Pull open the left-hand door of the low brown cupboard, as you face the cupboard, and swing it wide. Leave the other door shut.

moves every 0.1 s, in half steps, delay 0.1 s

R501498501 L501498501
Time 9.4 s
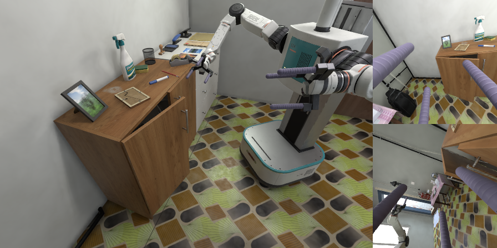C541 R505624489463507407416540537116e584571613 L558577369401507511511503599116e708613342

L497504506
L492514511500500497500
L482530524500502494500
L471544539499502493500
L461558549498502490500
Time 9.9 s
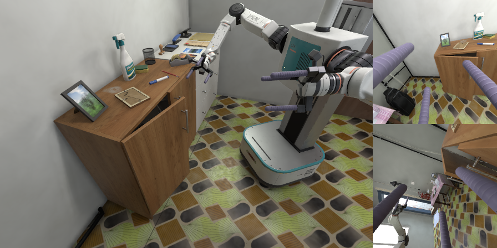C541 R505624489463507407416540537116e584571613 L553583374401511512512503599116e705610340

L455566554498502490500
L454570556497502489500
L455572557498502487500
L454570556500502489500
L454568556500502489500
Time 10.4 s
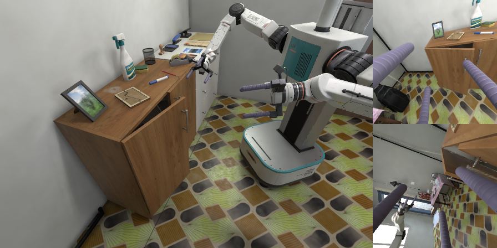C541 R505624489463507407416540537116e584571613 L541601388403521514514503599116e692597335

L455570557498504487500
L454570556498504487500
R503498500 L454570556498502487482
L454572556498502487500
L455570557498502490465
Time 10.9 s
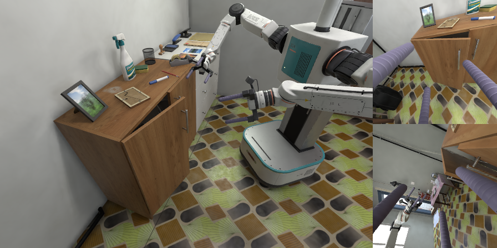C541 R505624489463507407416540537116e584571613 L526623405407533516518502598100e659575335

L455570557498502490500
L454572556498502487482
L454570556498504487500
L454570556500504489480
L454570556500502489500
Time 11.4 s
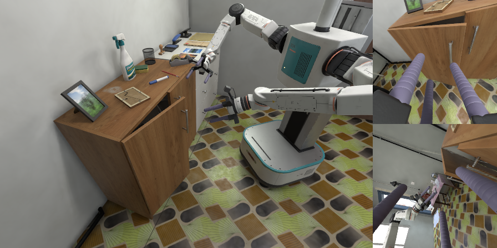C541 R505624489463507407416540537116e584571613 L514642419411542518521502598058e635574342

L451570553498502487500
L448568550497502489500
L443562544498502490500
L438556537500502492500
L438548529499502493500
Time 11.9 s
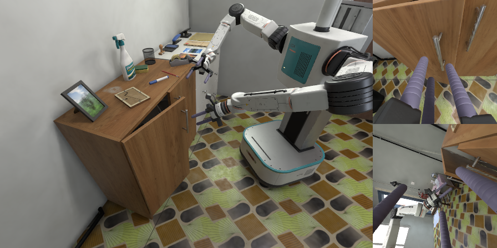C541 R505624489463507407416540537116e584571613 L498661434417552519523500597045e610578356

L442538522499502496500
L452526512500500497500
L465518505500500497500
L479506502
hold
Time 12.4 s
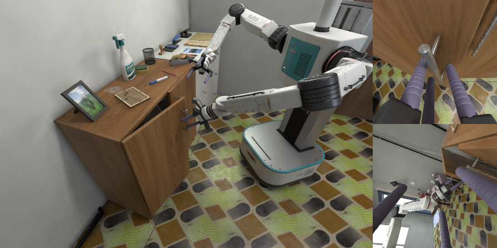C541 R505624489463507407416540537116e584571614 L484671439419555520524500597045e597584369

hold
L501498496
hold
L501498499500500500473
L500498500
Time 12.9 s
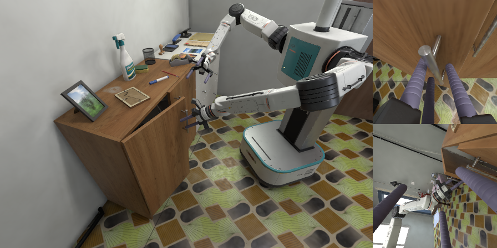C541 R505624489463507407416540537116e584571614 L484671439419555520524500597045e597584369

L499500499
L499500499
L506500494
L514500486
L527500473499498499496
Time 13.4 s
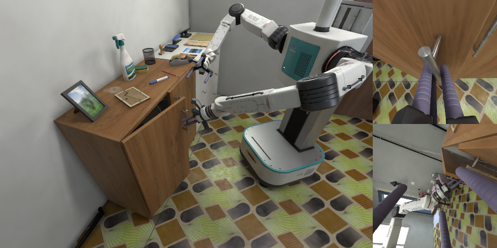C541 R505624489463507407416540537116e584571614 L484671439419555520524500597021e597584369

L539500457
L547500443500498497500
L554500427
L556500417500496497500
L554500410
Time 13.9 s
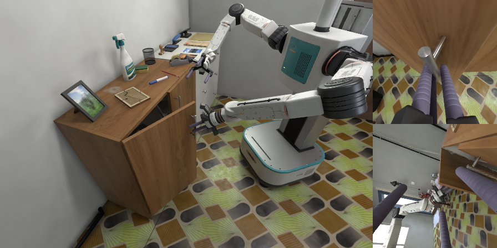C541 R505624489463507407416540537116e584571614 L497671424420557520524500597021e608583358

L548500408500496497500
L543500405
L537500402500498497500
L531498399
L524498398499498499500
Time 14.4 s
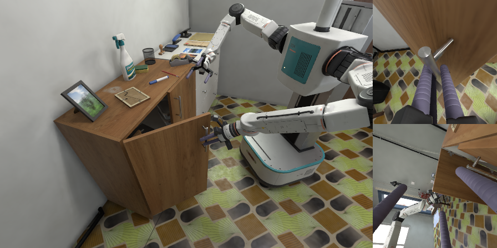C541 R505624489463507407416540537116e584571613 L509671399421558520524500597021e628582344

L519498398500500500500
L512498397500500500500
L506498394500500500500
L499498395500500500500
L493498395500502500500
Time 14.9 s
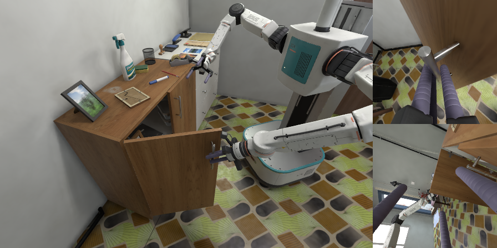C541 R505624489463507407416540537116e584571613 L513671369422558523528500596021e643579338

L488498395500502503500
L480498397500502503500
L476498401500504503500e479520504
L469498403500504503500e469532506
L466498408500504503500
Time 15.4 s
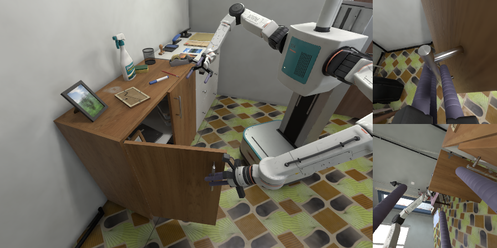C541 R505624489463507407416540537116e584571613 L509671344422556528534500594021e642581338

L467498423500504503500
L465498432500502503500
L467498442500502503500
L468498449500502503500
L473498459
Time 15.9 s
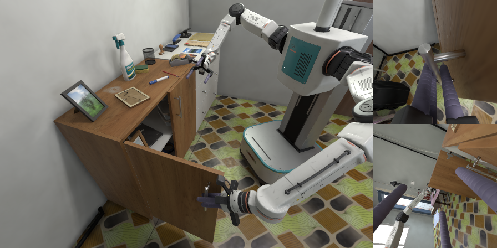C541 R505624489463507407416540537116e584571613 L500671325423554534540500592021e630590342

L477498469499500501500
L486498480
hold
hold
hold
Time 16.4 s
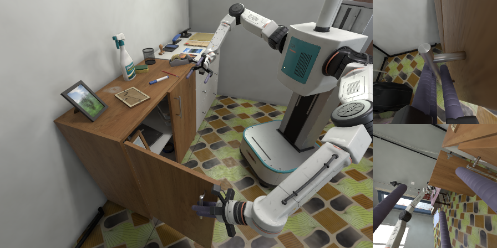C541 R505624489463507407416540537116e584571614 L496671318423554534541500591021e621598347

L500498500500500500515
L499498499
L500496497
L503494497
L511488494
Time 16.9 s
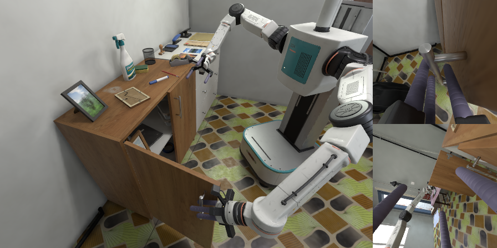C541 R505624489463507407416540537116e584571614 L496671318423554535541500591036e620598348

L521482490
L534472483
L545464477
L552456475501498501500
L559454477500496500500
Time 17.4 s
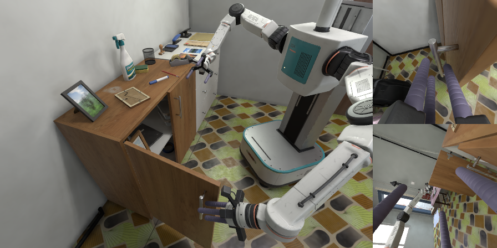C541 R505624489463507407416540537116e584571614 L504664313423553534540500592036e627593343

L563456478500490500500e582462471
L563460481500484500500e593472471
L561464484500480500500e593478476
L555466487500480500540e589488483
L545472491500484500540e569496489
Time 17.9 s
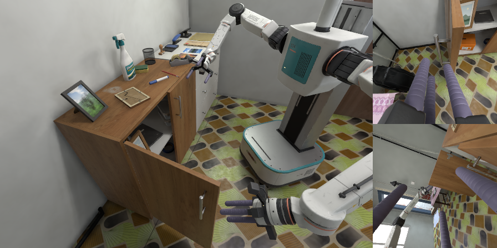C541 R505624489463507407416540537116e584571613 L521654307418553522527500596036e652583335

L531480494500488500540
L516490498500494500540
L507494501500498500540
L503498503501500499540
hold
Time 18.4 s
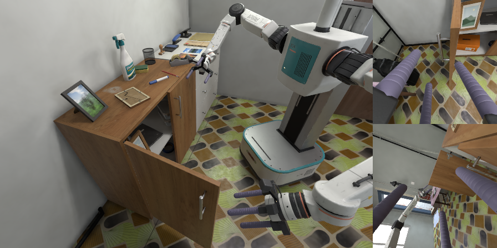C541 R505624489463507407416540537116e584571613 L526650306417553516519500598095e664582333

hold
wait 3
L503494503
hold
hold
hold
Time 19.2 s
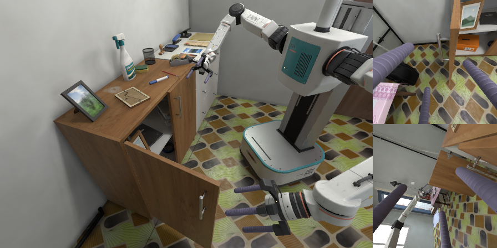C541 R505624489463507407416540537116e584571613 L526650306417553516519500598116e664581333

hold
hold
hold
hold
hold
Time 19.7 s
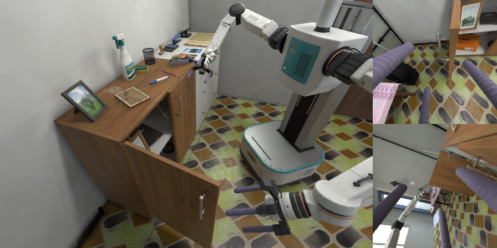C541 R505624489463507407416540537116e584571613 L526650306417553516519500598116e664581333

hold
hold
hold
hold
hold
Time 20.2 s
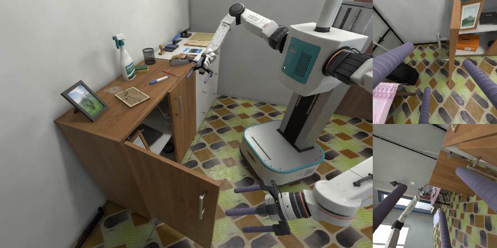C541 R505624489463507407416540537116e584571613 L526650306417553516519500598116e664581333

done
